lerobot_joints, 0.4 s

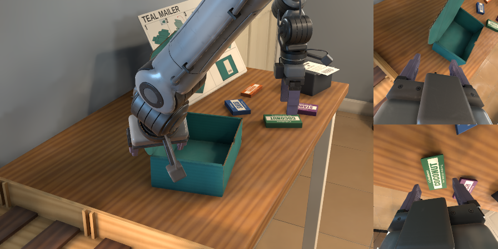R joints 24 60 -91 110 -34 -45 105, 174 -278 912, 0 0 -100, 19 -98 0, 82. L joints 57 58 -109 92 -10 15 50, 428 207 1013, 21 -69 -69, -94 -35 6, 76. Torso joints 783. Base. Camera 220 1016 1457, 17 -89 -43, -98 -18 0
{"right_j1.pos": 23.9, "right_j2.pos": 60.0, "right_j3.pos": -91.0, "right_j4.pos": 110.1, "right_j5.pos": -33.5, "right_j6.pos": -44.8, "right_j7.pos": 104.5, "right_grip.pos": 87, "left_j1.pos": 57.1, "left_j2.pos": 57.6, "left_j3.pos": -108.8, "left_j4.pos": 92.2, "left_j5.pos": -10.3, "left_j6.pos": 14.7, "left_j7.pos": 50.2, "left_grip.pos": 81, "t1.pos": 783.0, "forward.pos": 0.0, "left.pos": 0.0, "turn_left.pos": 0.0}

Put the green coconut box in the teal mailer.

{"right_j1.pos": 24.0, "right_j2.pos": 60.0, "right_j3.pos": -90.9, "right_j4.pos": 110.2, "right_j5.pos": -33.6, "right_j6.pos": -44.8, "right_j7.pos": 104.6, "right_grip.pos": 87, "left_j1.pos": 64.8, "left_j2.pos": 50.8, "left_j3.pos": -113.2, "left_j4.pos": 80.1, "left_j5.pos": -16.1, "left_j6.pos": 33.1, "left_j7.pos": 40.5, "left_grip.pos": 81, "t1.pos": 782.4, "forward.pos": 0.0, "left.pos": 0.2, "turn_left.pos": 0.0}
